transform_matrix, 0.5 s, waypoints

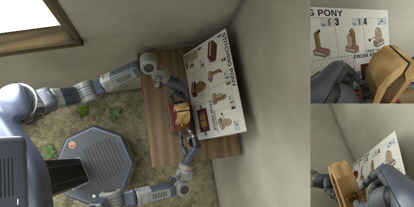R 552 -83 947, 12 99 -12, 83 -4 55, 10, tips 15 29 124, 15 65 125, 7 43 74, -10 41 66, -21 39 59. L 588 41 952, -20 -61 -76, -95 31 0, 16, tips 15 -25 124, 15 -67 125, 6 -45 63, -10 -43 56, -22 -42 51. Base. Camera 402 -115 2169, 7 16 -98, 90 -43 0
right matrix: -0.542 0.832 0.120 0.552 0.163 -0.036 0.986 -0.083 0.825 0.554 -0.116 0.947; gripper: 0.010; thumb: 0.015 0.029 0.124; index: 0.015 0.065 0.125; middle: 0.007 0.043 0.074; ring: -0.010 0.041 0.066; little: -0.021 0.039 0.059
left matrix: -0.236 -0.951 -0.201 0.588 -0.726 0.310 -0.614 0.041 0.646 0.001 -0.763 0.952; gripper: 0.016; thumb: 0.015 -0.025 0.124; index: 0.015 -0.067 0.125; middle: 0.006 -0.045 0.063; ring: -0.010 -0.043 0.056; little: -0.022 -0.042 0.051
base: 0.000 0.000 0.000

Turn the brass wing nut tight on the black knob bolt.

right matrix: 0.030 0.996 0.083 0.555 -0.003 -0.083 0.997 -0.067 1.000 -0.030 0.001 0.945; gripper: 0.011; index: 0.014 0.065 0.125; middle: 0.006 0.043 0.073; ring: -0.010 0.041 0.065; little: -0.021 0.040 0.059
left matrix: -0.236 -0.951 -0.201 0.587 -0.725 0.310 -0.615 0.041 0.647 0.001 -0.762 0.952; gripper: 0.001; thumb: 0.018 -0.058 0.112; index: 0.021 -0.036 0.112; ring: -0.011 -0.042 0.056; little: -0.021 -0.041 0.051
